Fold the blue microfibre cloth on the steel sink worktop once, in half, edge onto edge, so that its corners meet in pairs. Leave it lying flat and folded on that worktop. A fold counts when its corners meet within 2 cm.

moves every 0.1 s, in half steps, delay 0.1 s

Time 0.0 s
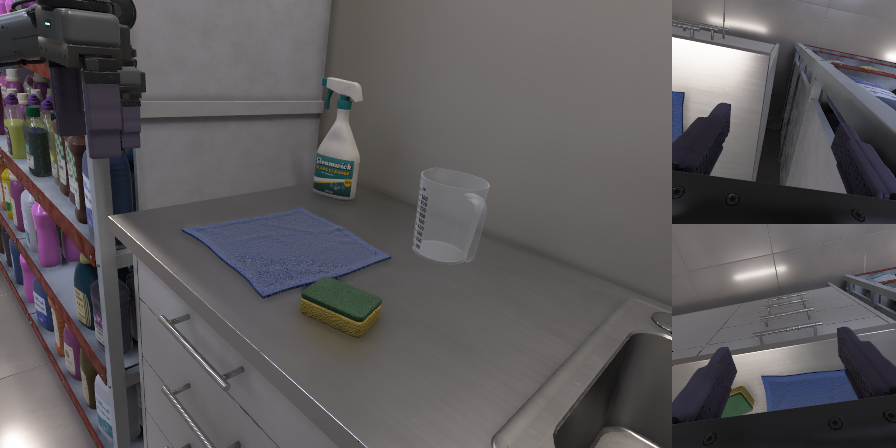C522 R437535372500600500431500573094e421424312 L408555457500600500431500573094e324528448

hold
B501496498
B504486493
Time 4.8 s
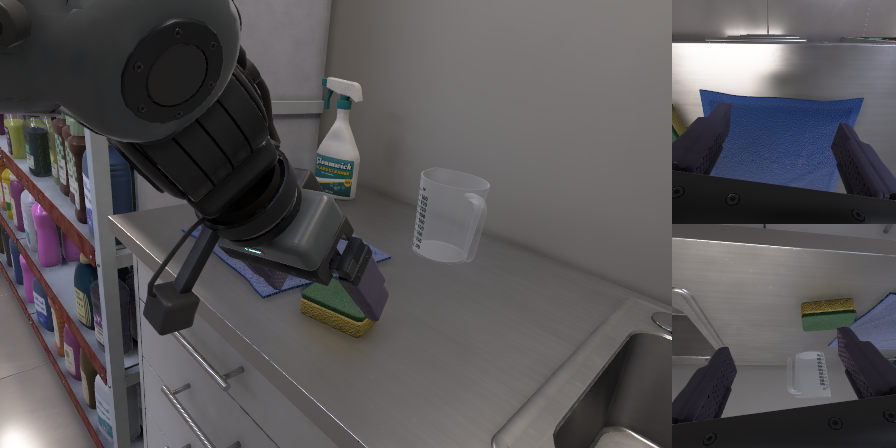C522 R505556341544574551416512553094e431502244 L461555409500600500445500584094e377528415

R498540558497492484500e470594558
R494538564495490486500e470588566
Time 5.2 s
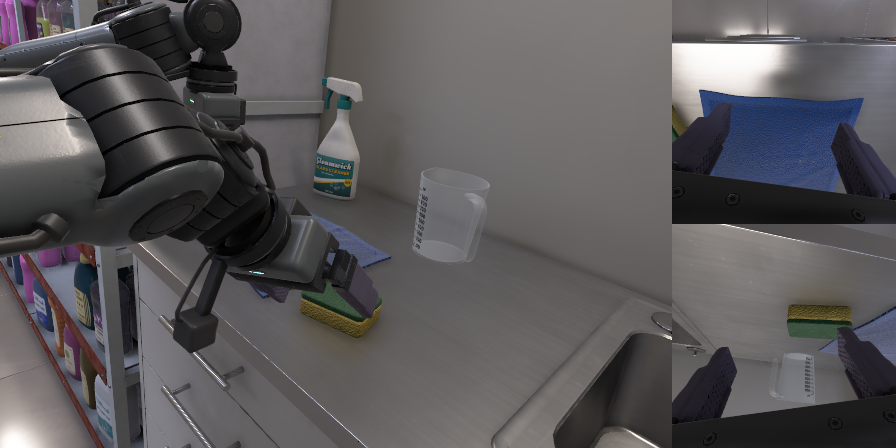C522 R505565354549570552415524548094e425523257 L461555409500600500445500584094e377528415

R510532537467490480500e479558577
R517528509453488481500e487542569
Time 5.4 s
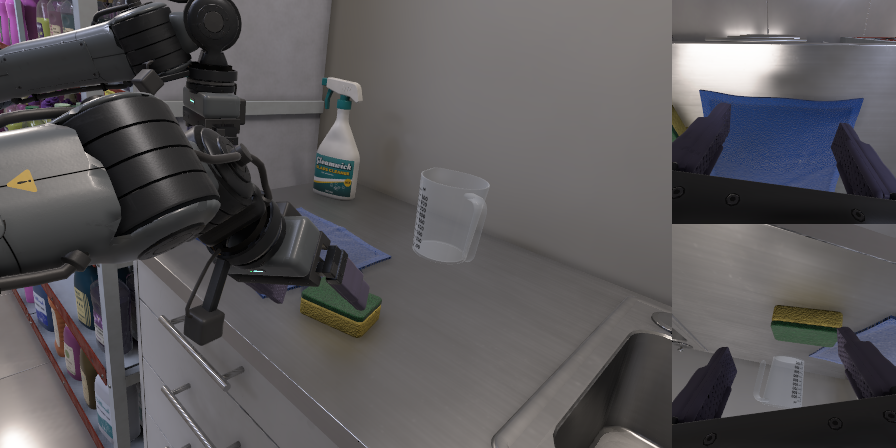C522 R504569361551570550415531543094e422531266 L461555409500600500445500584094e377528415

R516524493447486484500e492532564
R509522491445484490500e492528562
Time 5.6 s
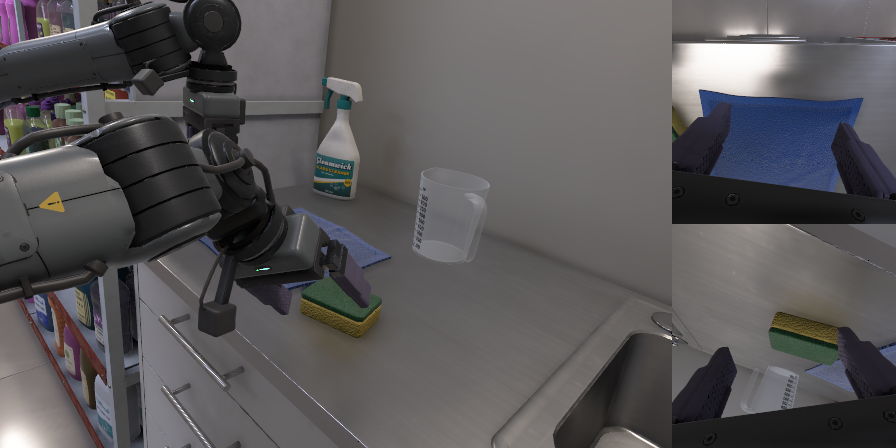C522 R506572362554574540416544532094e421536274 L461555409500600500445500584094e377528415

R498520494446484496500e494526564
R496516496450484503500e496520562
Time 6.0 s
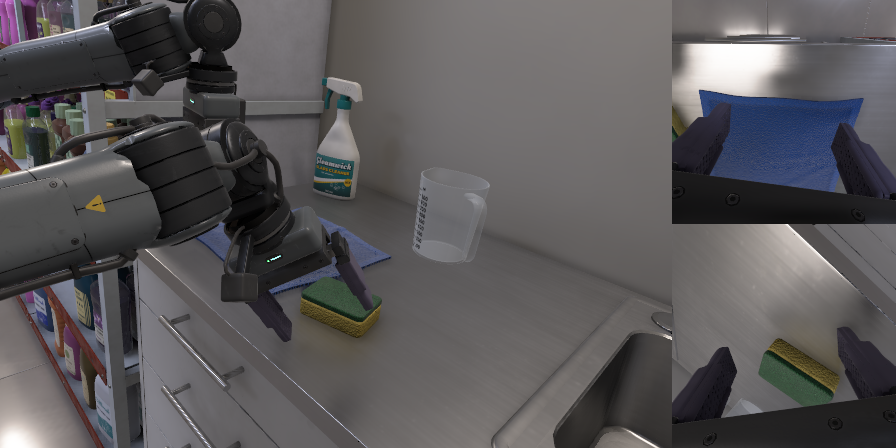C522 R507576361553583515415553502094e419541288 L461555409500600500445500584094e376528415

R484508499461482517500e502508556
R481504511469482520500e502504558
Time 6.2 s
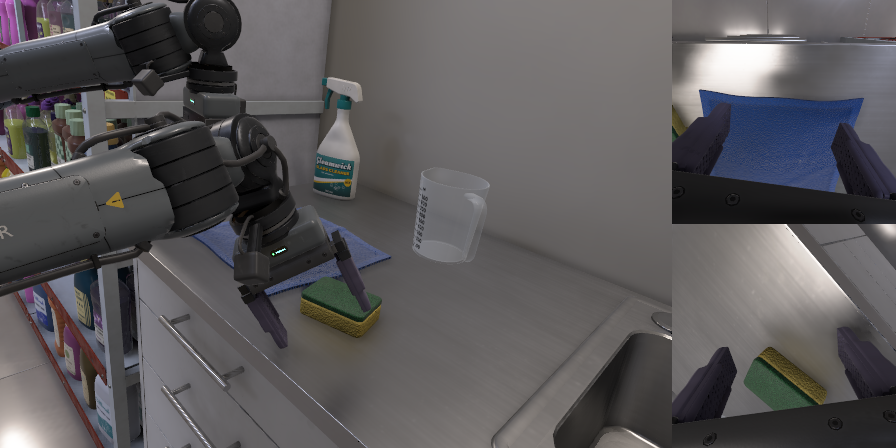C522 R506578360548587505413548487094e419543294 L461555409500600500445500584094e377528415

R478502527476480522500e504504560
R477498541485480521500e504500562
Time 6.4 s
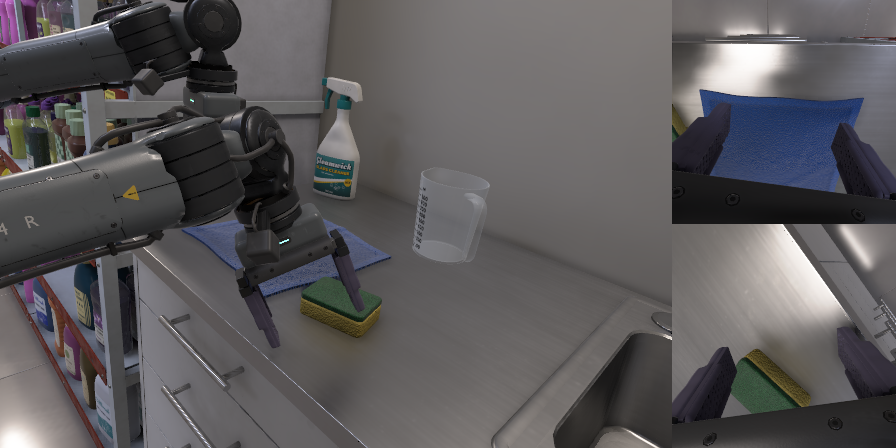C522 R504578361541591497411539476094e419543301 L461555409500600500445500584094e377528415

R474494552491482521500e506496565
R474490556495482522500e506494563
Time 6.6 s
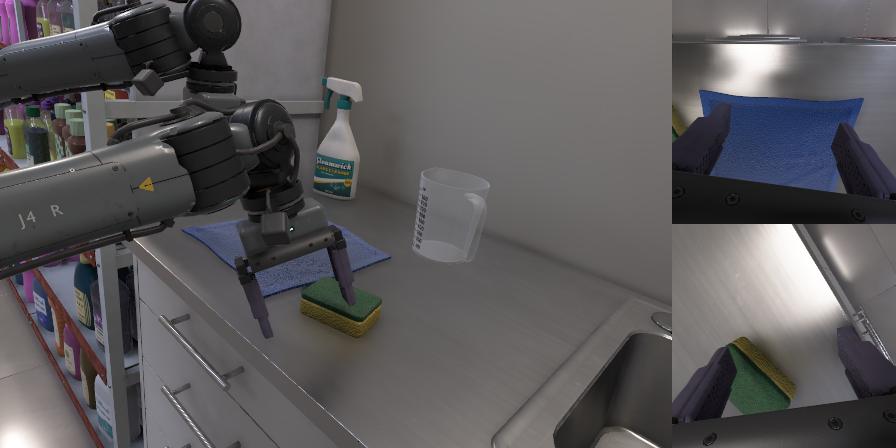C522 R501578366534594494411530467094e419544308 L461555409500600500445500584094e377528415

R472488558497480522500e504494558
R470488556499480520500e502492554
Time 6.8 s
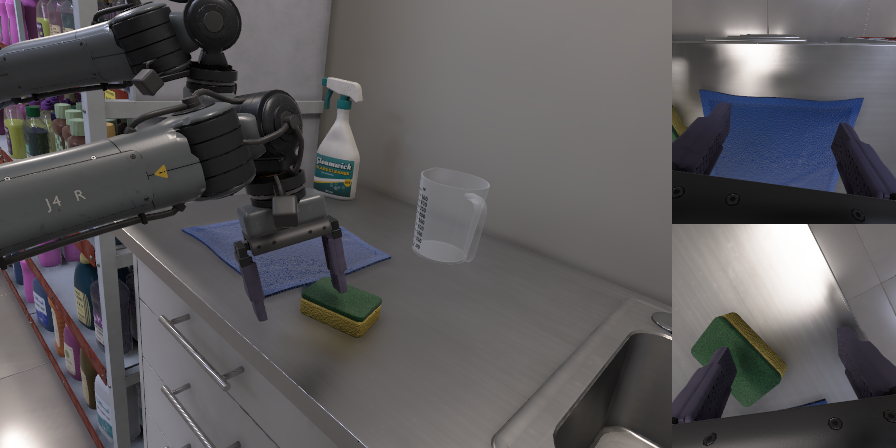C522 R498577372526596494411522460094e420543315 L461555409500600500445500584094e376528415

R470486552501482518500e501490550
R471486548501482518500e499488546
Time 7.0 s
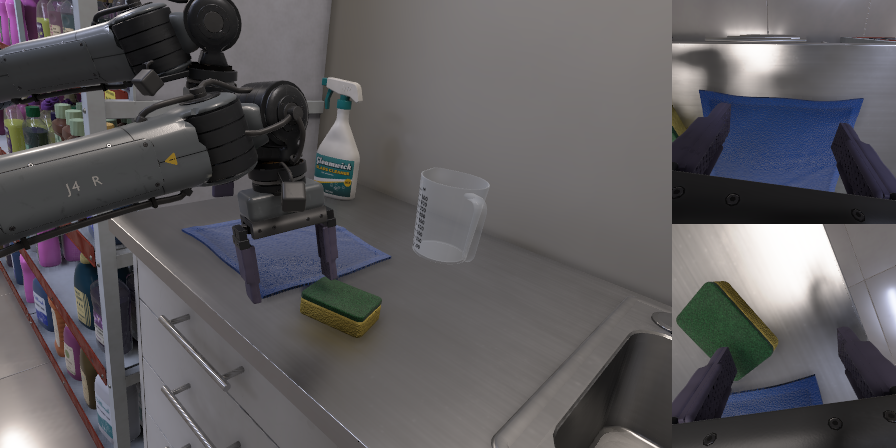C522 R495576378519598495413514453094e420542321 L461555409500600500445500584094e377528415

R473486544501482516500e499490540
R475486540503484514500e500490534
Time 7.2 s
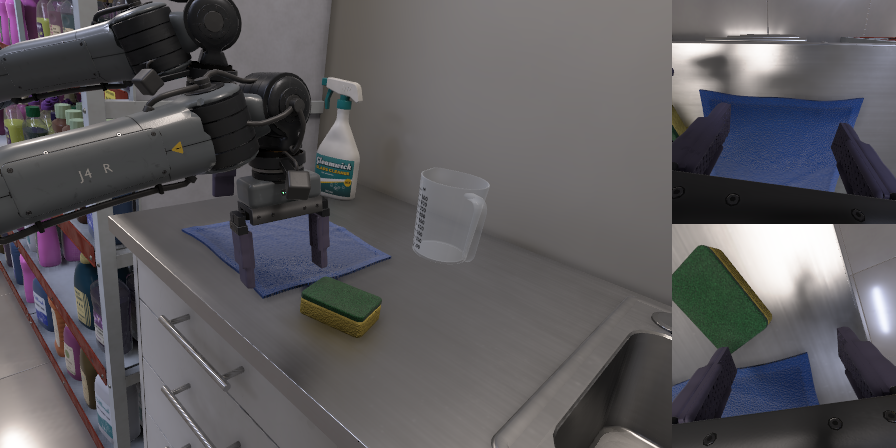C522 R492574384512599496415508447094e420541326 L461555409500600500445500584094e377528415

R476488534503486512500
R480490529501490510500
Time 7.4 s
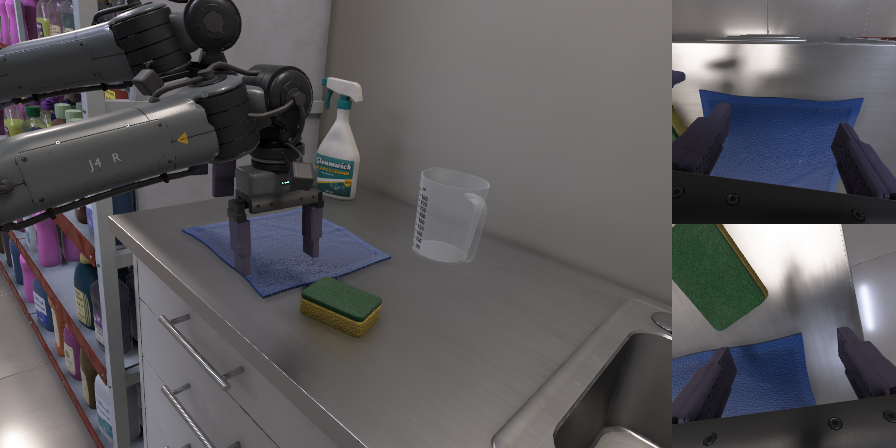C522 R489573388507600498419504442094e420540330 L461555409500600500445500584094e377528415

R482492523501492508500
R489492517502492504500
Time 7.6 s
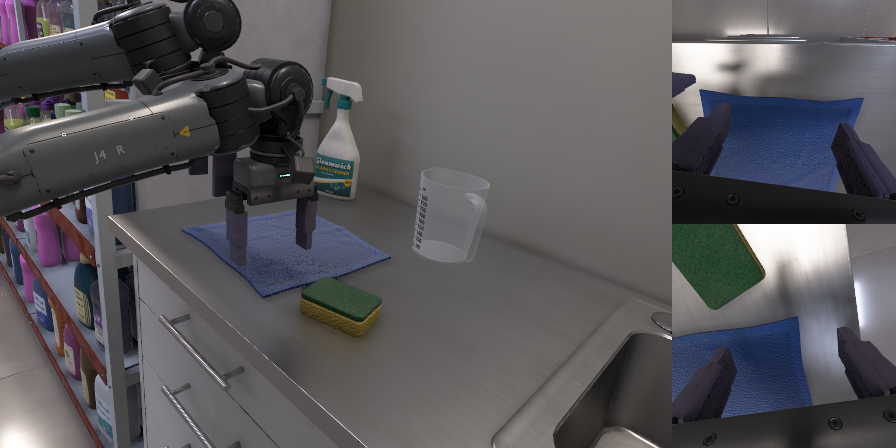C522 R486572391503600499421501439094e420539333 L461555409500600500445500584094e377528415

R493494510502496504500
hold
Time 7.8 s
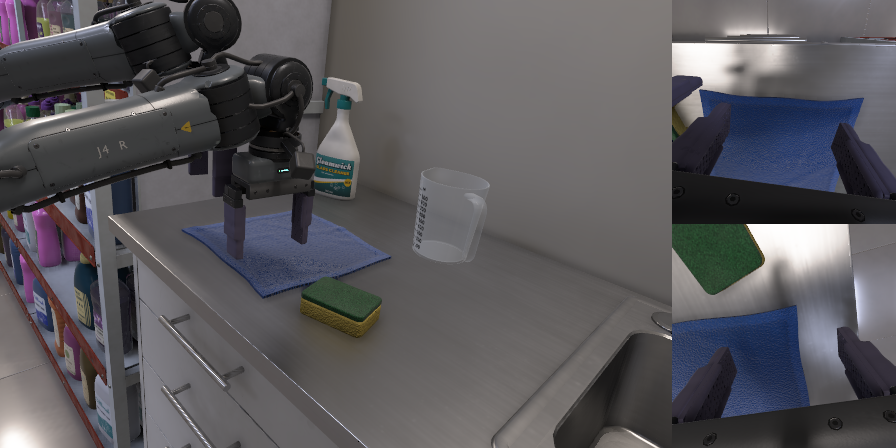C522 R485571394501600500423501436094e420538335 L461555409500600500445500584094e377528415

R500500500500500500500
hold
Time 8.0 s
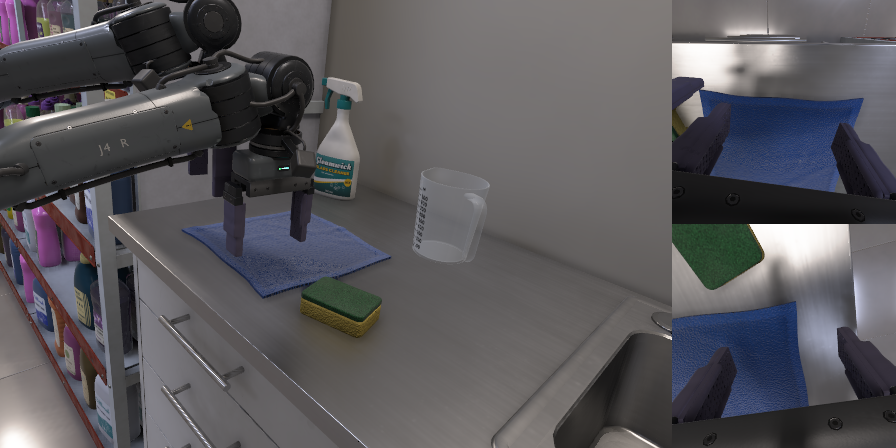C522 R485570394500600500423500436094e420538336 L461555409500600500445500584094e377528415

hold
hold
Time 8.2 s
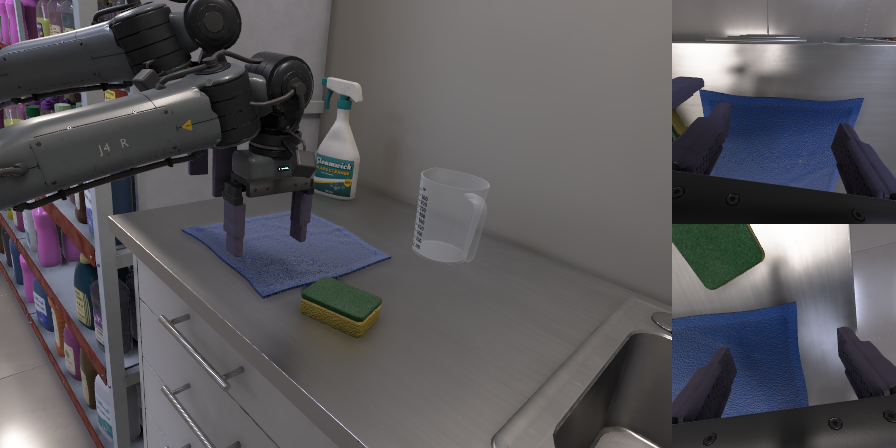C522 R485570394500600500423500436094e420538335 L461555409500600500445500584094e377528415

R500500500500500500492 L497500508500486500492
R498500500500500500474 L493502518500470500474
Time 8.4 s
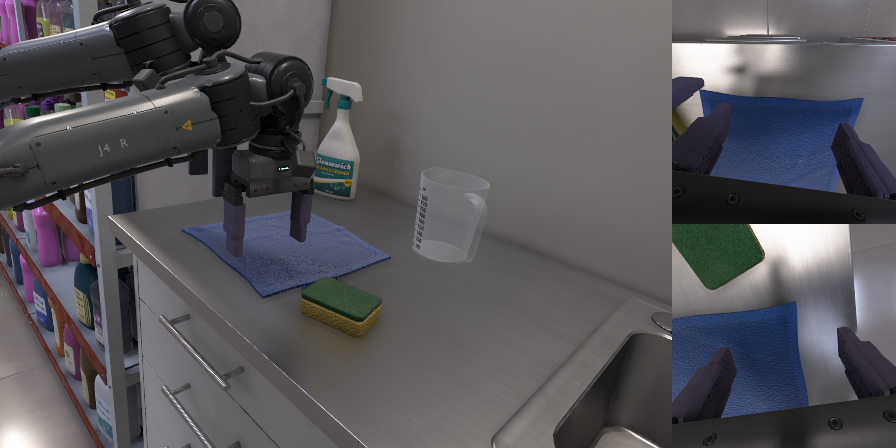C522 R485570394500600500423500436094e420538335 L461555409500600500444500583094e377528415

L486506527500452500500e485512509
R500500502500500500460 L484510533500438500460e479516509
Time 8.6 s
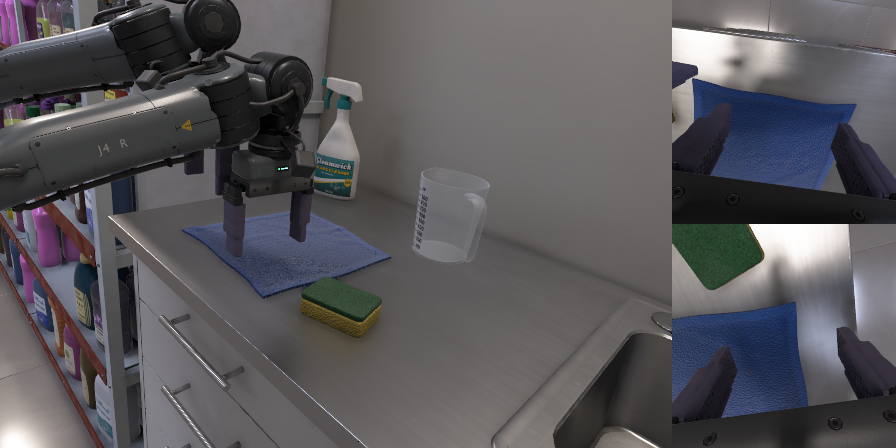C522 R485570394500600500423500436086e419538335 L460555412500600500433500574086e376528417

R500500500500500500469 L481516539500428500469e481514517
R500500500500500500464 L481518543500422500464e482512525
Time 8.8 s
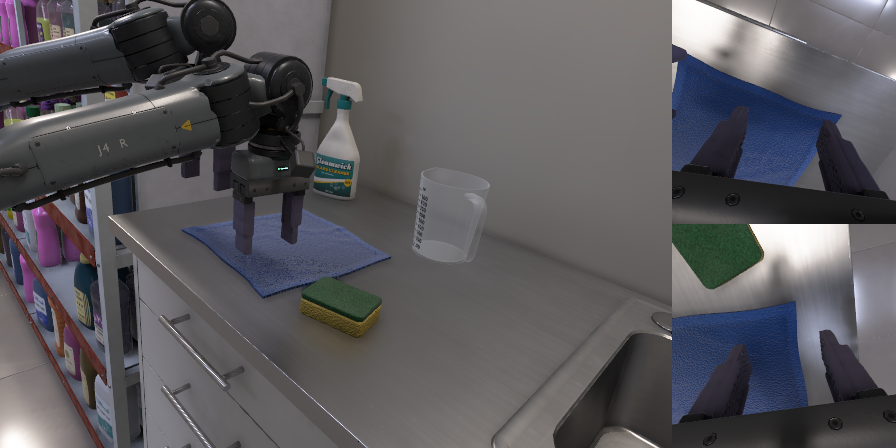C522 R485570394500600500423500436057e419538335 L458557416500600500416500555057e374530417

L479522543500420500500
R500500500500500500488 L479526543500420500488
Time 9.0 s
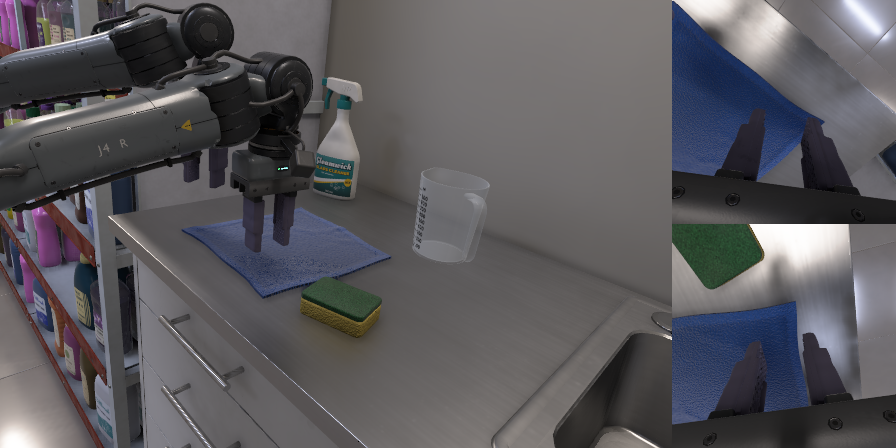C522 R485570394500600500423500436029e419538335 L456559420500600500404500527029e372531420

L481530543500422500500
L481532541500422500500
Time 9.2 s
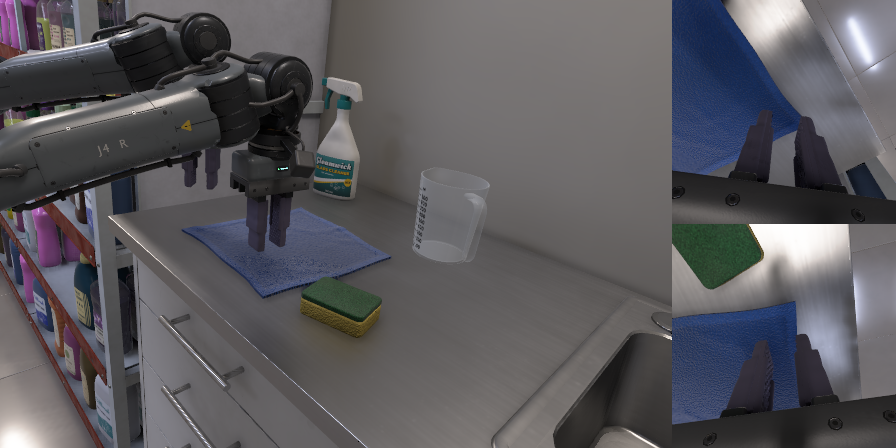C522 R485570394500600500423500436024e419538335 L454562425500600500400500497024e370532423

L481532539500424500500
L482530537500430500500
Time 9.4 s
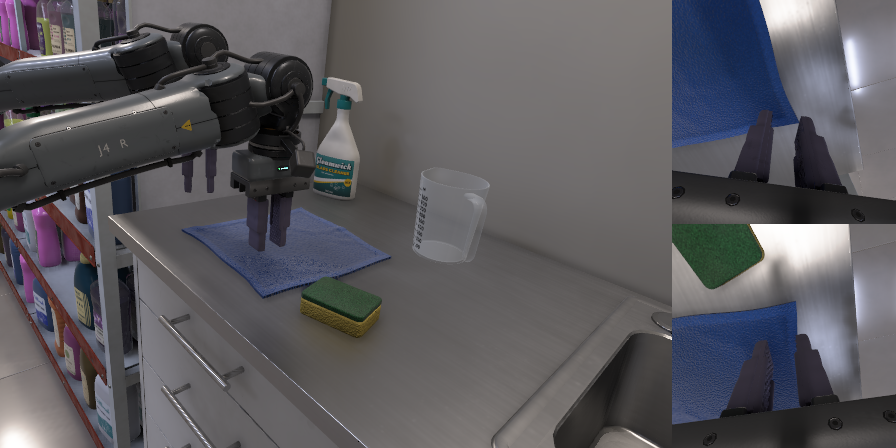C522 R485570394500600500423500436024e419538335 L451565430500600500405500468024e368533426

L486524529500446500500
R500500502 L493518520500464500500
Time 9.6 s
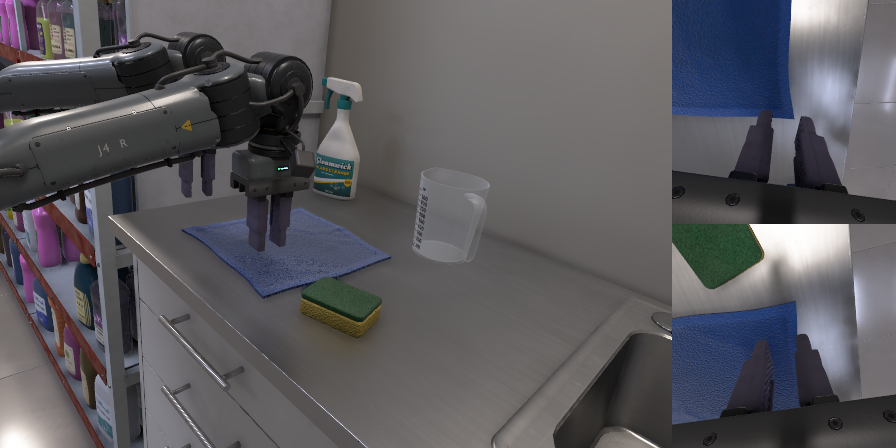C522 R485570394500600500423500436024e419538335 L449569433500600500416500445024e367533428

L497508510500482500500
R500500500
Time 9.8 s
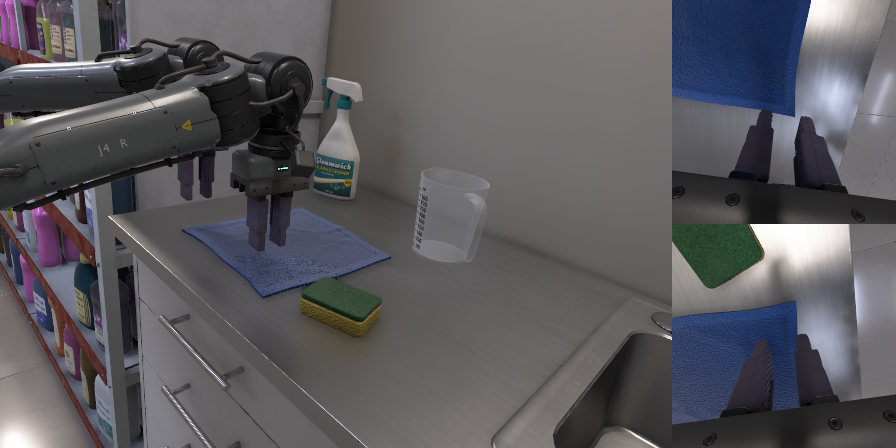C522 R485570394500600500423500436024e419538336 L449570435500600500423500436024e366534429

L500500500
hold
hold
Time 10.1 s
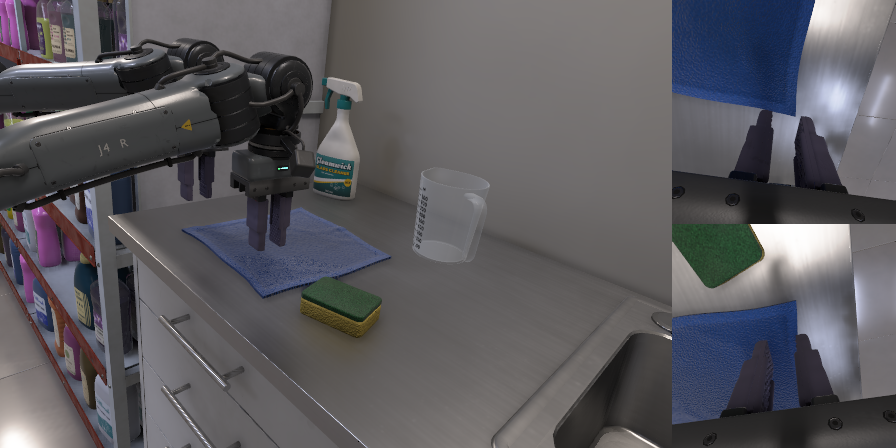C522 R485570394500600500423500436024e419538336 L449570435500600500424500435024e366534429

R500510500e504510494 L500510500e502508502
R500526500e504526494 L500526500e502524502
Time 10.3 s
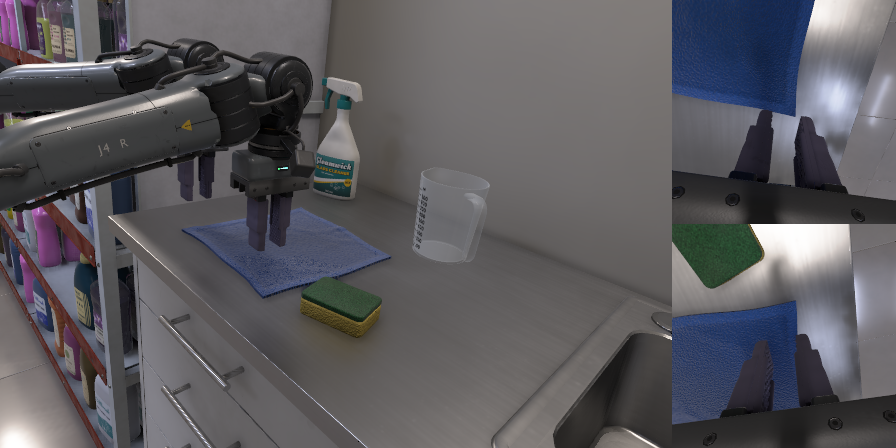C522 R485570394500600500423500436024e419538336 L449570435500600500424500436024e366534429

R500540498e502538498 L498538498e500538500
R498542500e500542500 L500542498e500542500
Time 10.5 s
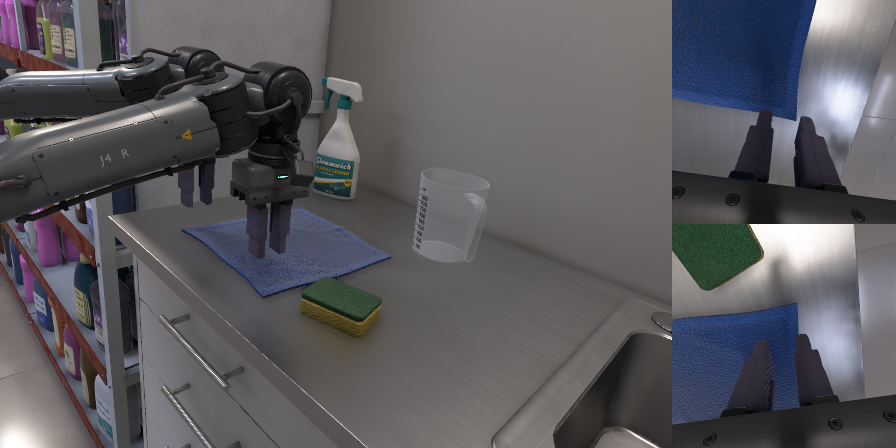C522 R485574394500600500423500436024e420541335 L449574435500600500423500436024e366536429

R500534500e502538500 L500534500e502538502
R500520500e502524500 L500518500e500522502
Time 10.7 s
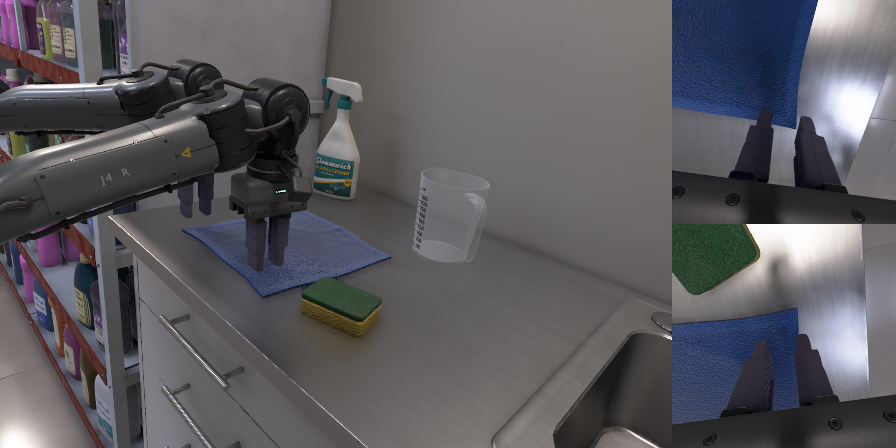C522 R484579394500600500423500436024e420545335 L449579435500600500423500436024e366541429

hold
hold
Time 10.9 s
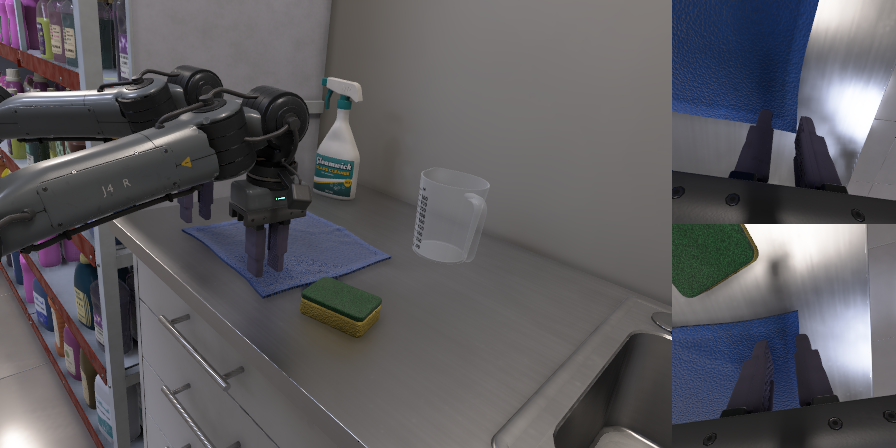C522 R484580394500600500423500436024e420548335 L449580435500600500423500436024e366544429

hold
L500502500
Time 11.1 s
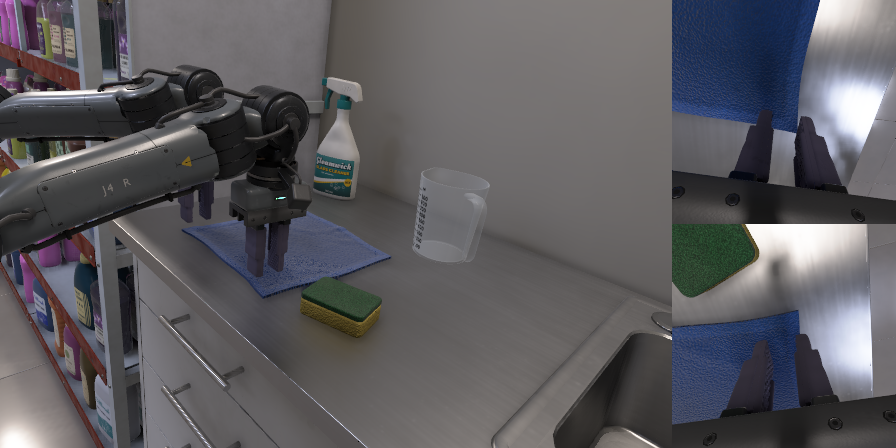C522 R484580394500600500423500436024e420548335 L449580435500600500423500436024e366544429

R500500500
R502510500 L502510502
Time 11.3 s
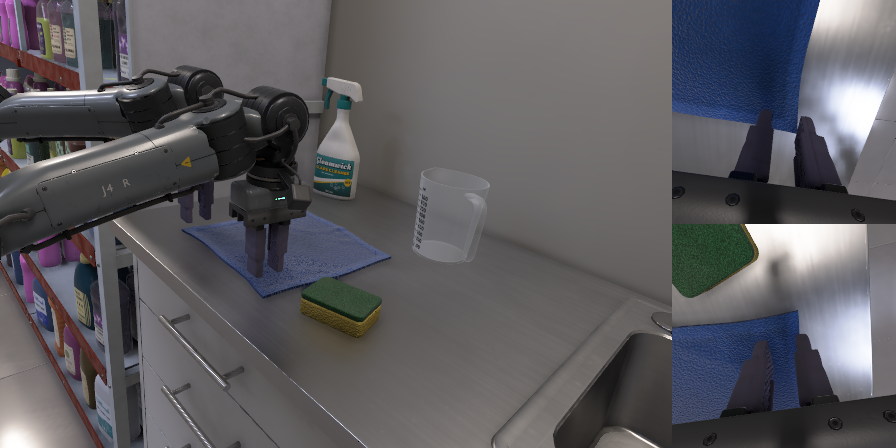C522 R484581394500600500423500436024e420548335 L449580435500600500423500436024e366544429

R504524498 L506522502
R504534498 L506522500500500502500
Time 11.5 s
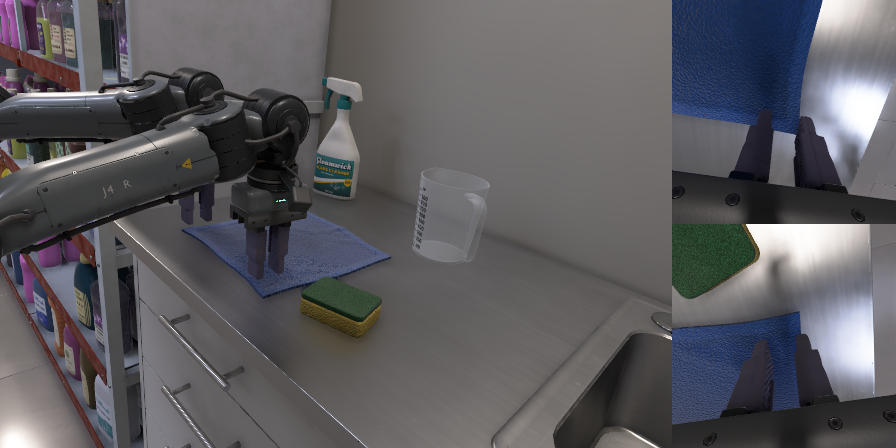C522 R485582394500600500423500436024e420548335 L449582436500600500423500436024e366544429

R502532500500498500500 L504514498
R502524500
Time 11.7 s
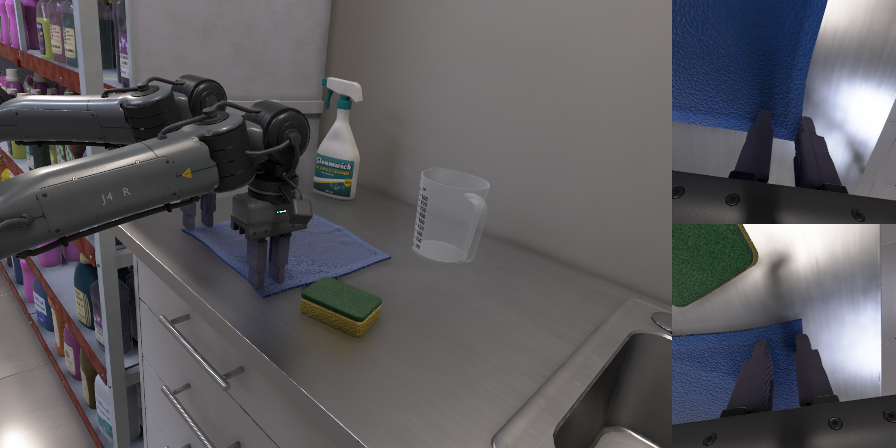C522 R485586394500600500423500436024e420549335 L450584435499600500423499436024e367544427

R500514500500500500500 L502502502
hold
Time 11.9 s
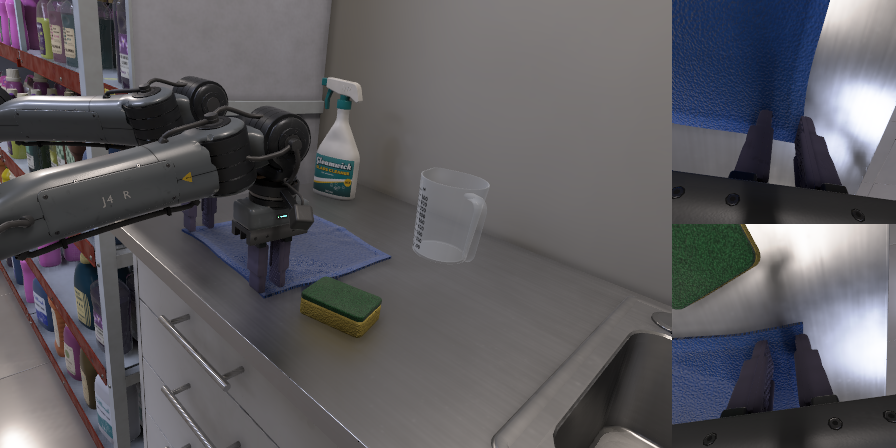C522 R486587394500600500424500435023e419549334 L450584435500600500423499436024e367544426

R498512498 L500502500
L498502500
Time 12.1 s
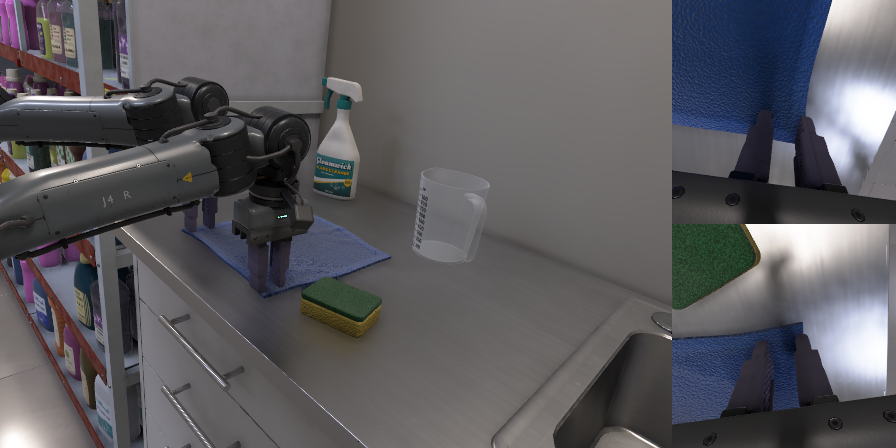C522 R486587394500600500424500435023e419549334 L450585436500600500423500436024e367543426

hold
hold
hold
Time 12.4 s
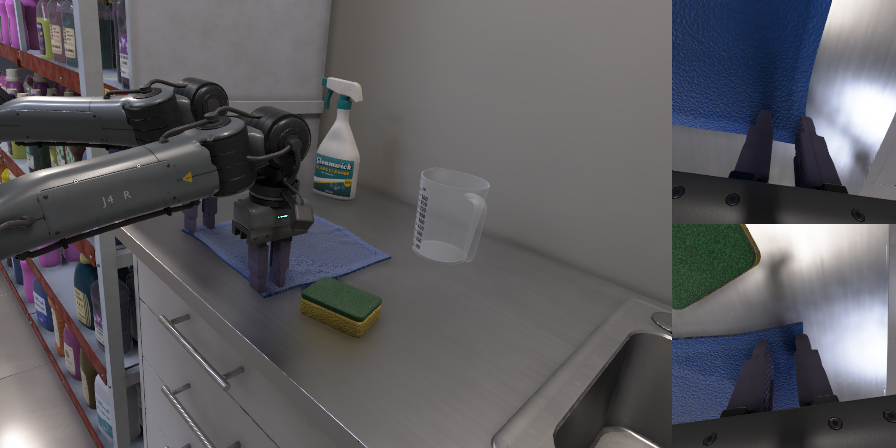C522 R486587394500600500424500435023e419549335 L450585436500600500423500436024e367544426

R498510498 L498502500
R498508498 L498506500
hold
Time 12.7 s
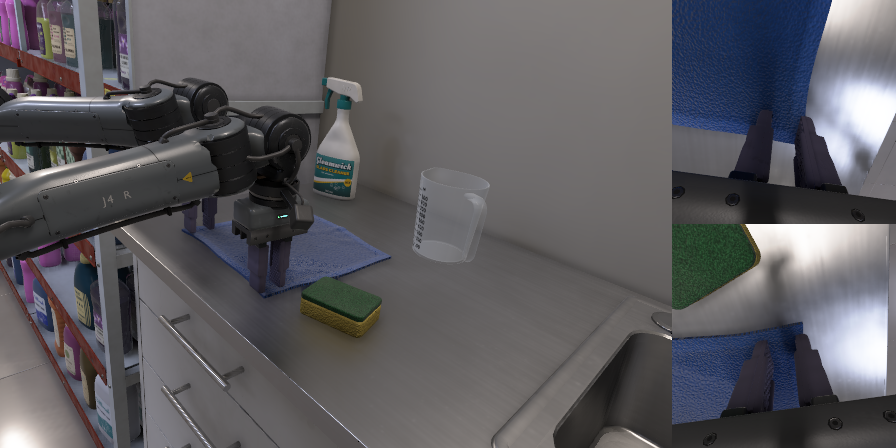C522 R486587394500600500424500435023e419549335 L450585436500600500423500436024e367544426

L500504498
L500502500
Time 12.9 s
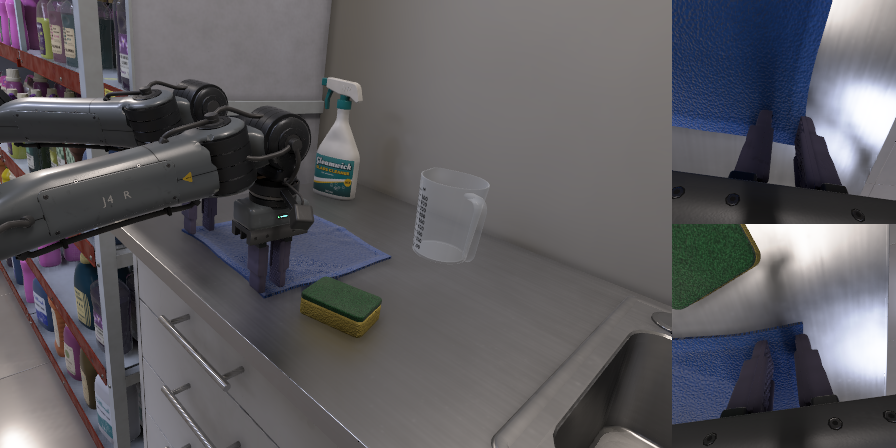C522 R486587394500600500424500435023e419549335 L450586436500600500423500436024e367544426

hold
hold
hold
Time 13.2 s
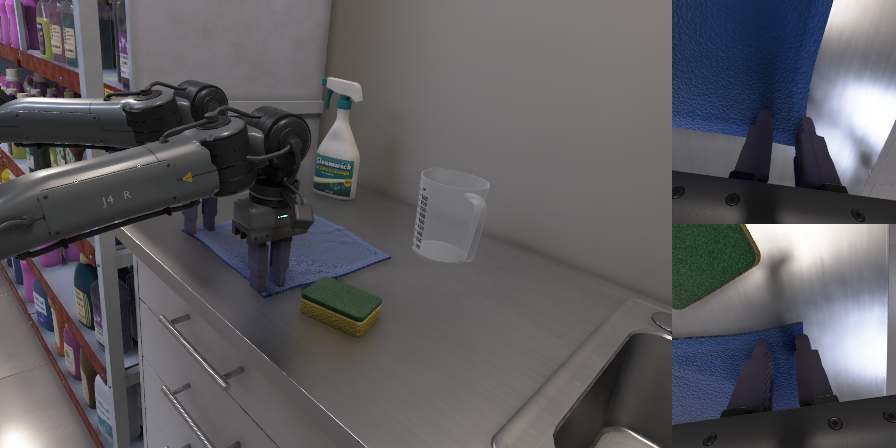C522 R486587394500600500424500435023e419549335 L450586436500600500423500436024e367544426

hold
L498504500
L498506500
L500506498
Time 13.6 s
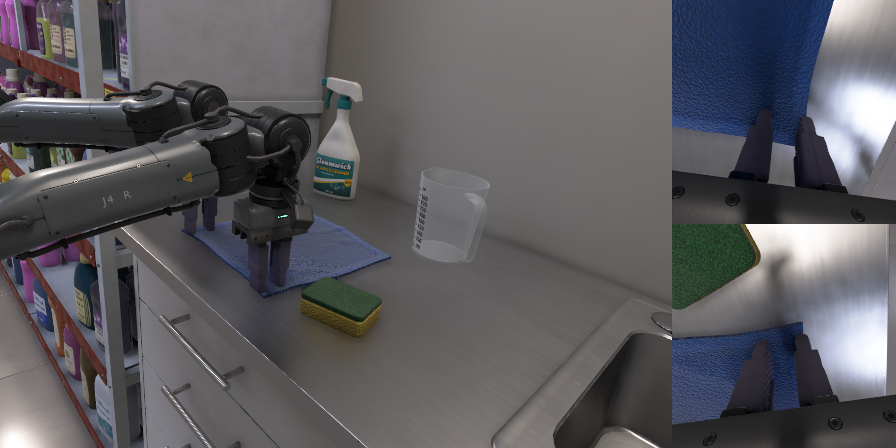C522 R486587394500600500424500435023e419549335 L450586436500600500423500436024e367544426

hold
hold
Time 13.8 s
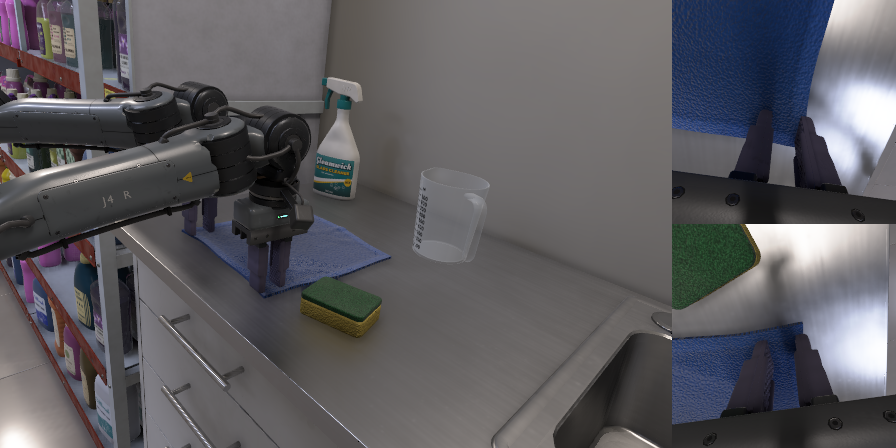C522 R486587394500600500424500435023e419549335 L450586436500600500423500436024e367544425

R498508498500500500497 L498502500502500500497
R498508500 L498504500
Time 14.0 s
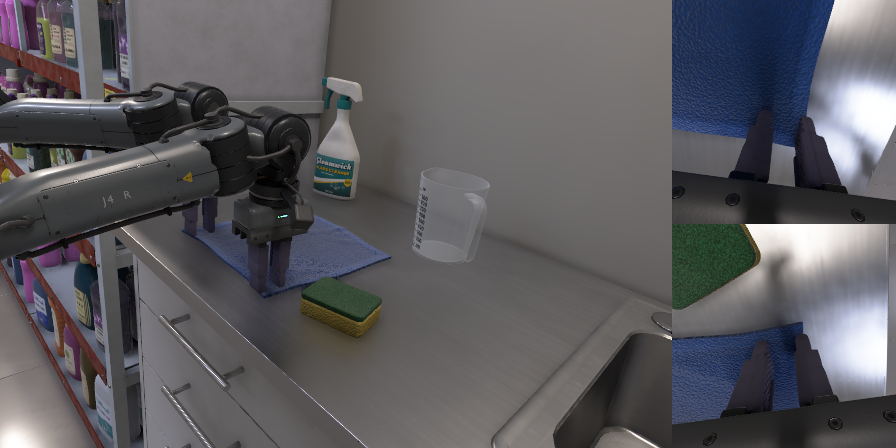C522 R486587394500600500424500435023e419549335 L450586436500600500423500436024e367544425

R500508500 L500504502500500500500
R502508502 L502504502498500500497
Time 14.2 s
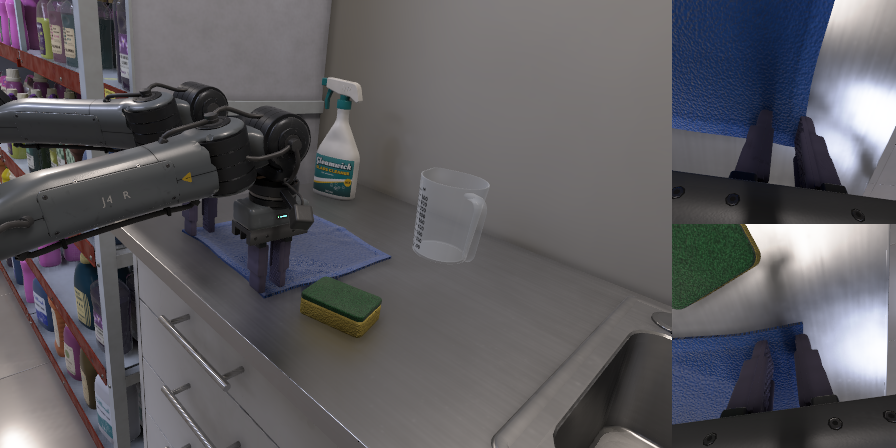C522 R486587394500600500424500435023e419549334 L450586436500600501423500436021e367544425

R502508502498500502497 L502504504
L502504504500500500497
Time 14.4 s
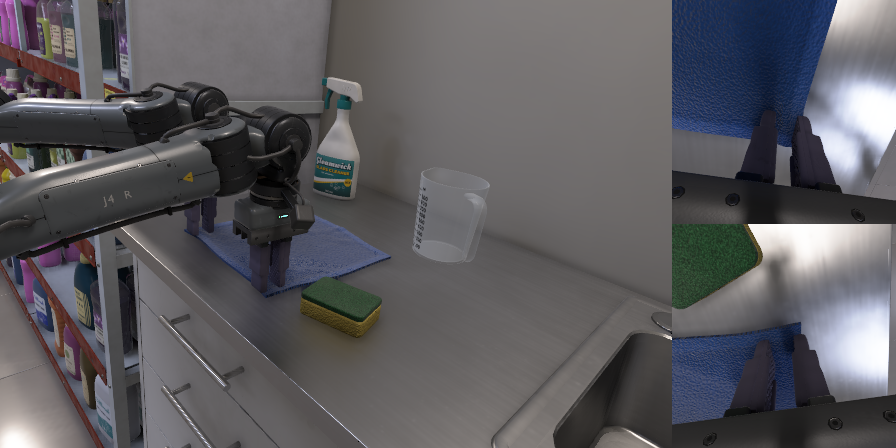C522 R486587394500600500424500435020e420548335 L451586436500600500423500436018e367544425

R500508502500500500497 L502506504
R502508502 L502504502500500500497
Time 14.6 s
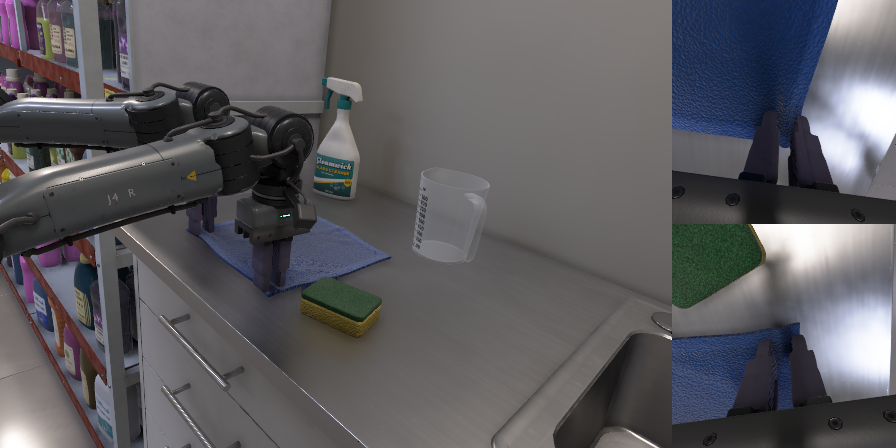C522 R486587395500600500424500435017e420548335 L451586436500600500423500436015e368543425

R502508502500500500497 L502504502
R502508502 L502506504500500500497
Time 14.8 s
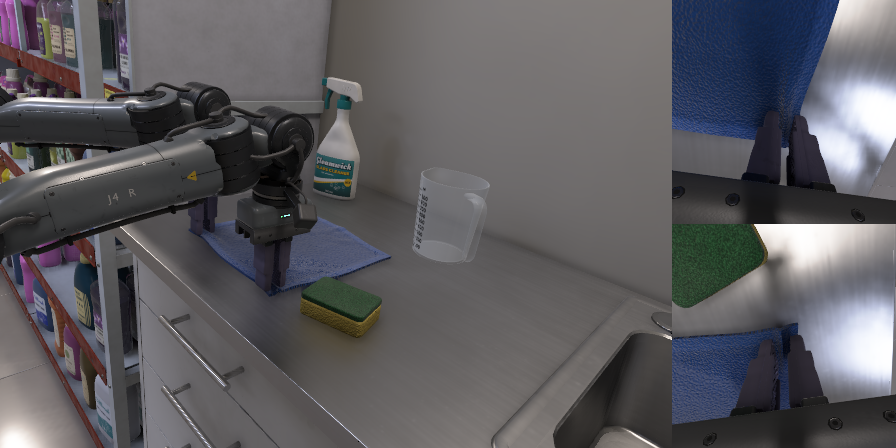C522 R487587395500600500424500435014e420548335 L451586436500600500423500436012e368543425

R500508502500500500497
L500504502502500500497
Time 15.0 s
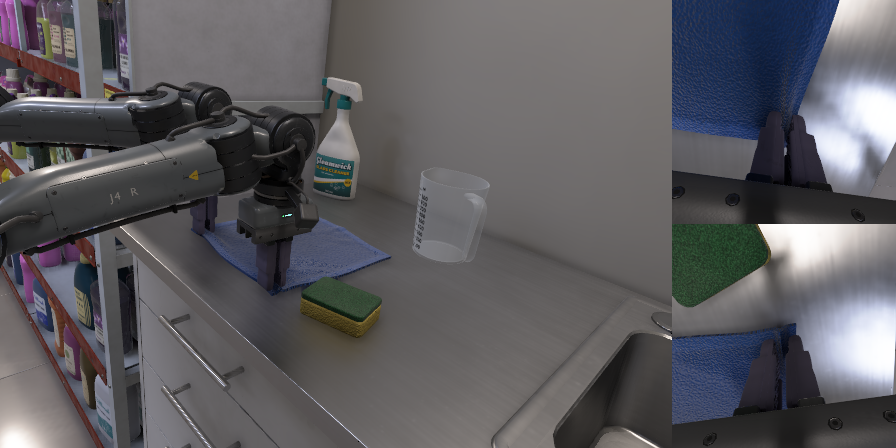C522 R487587395500600500424500435011e421548336 L452586437500600500424500436008e368543425

R498508500500500502497
hold
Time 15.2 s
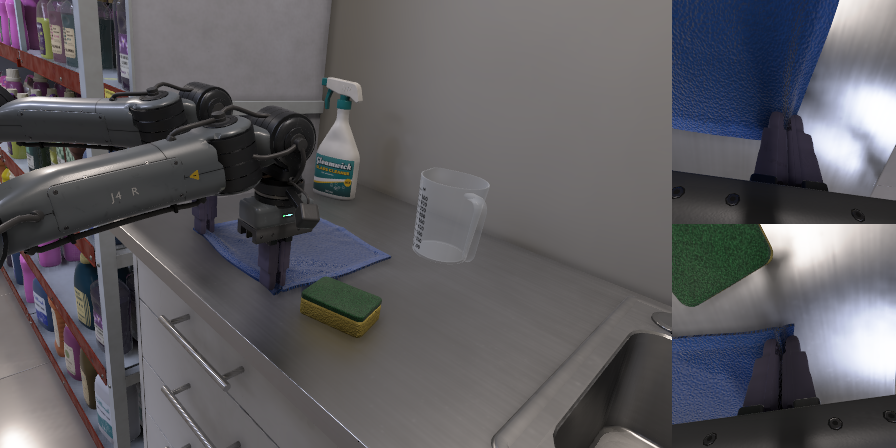C522 R487587396500600500424500435007e421548336 L452586437500600500424500436005e368543425

hold
R502492502500502498500 L502490504
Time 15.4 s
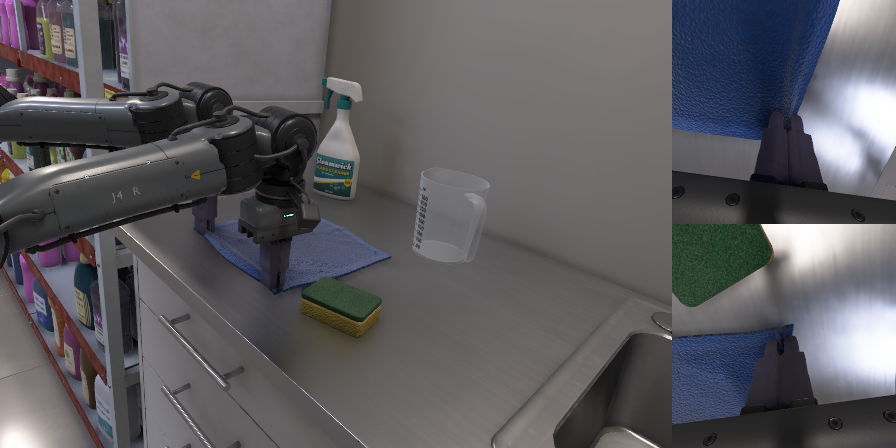C522 R487587396500600500424500435004e421547336 L452586437500600501424500436005e369543425

R508476507 L505474508500500498500
R515460513502500496507 L515460515502500494500
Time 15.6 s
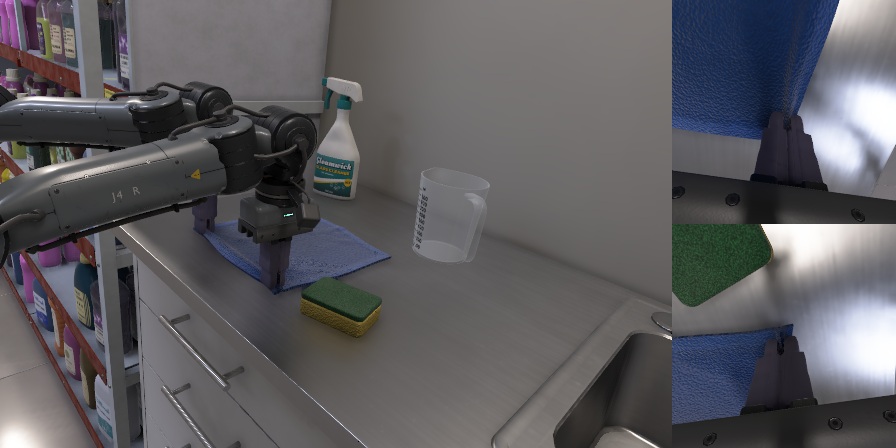C522 R487586396500600500424500436004e421547336 L452586437500600501424500436005e369543425

R523448520507500492500 L523450520505500492500
R534440528509500489500 L532444526509500491500
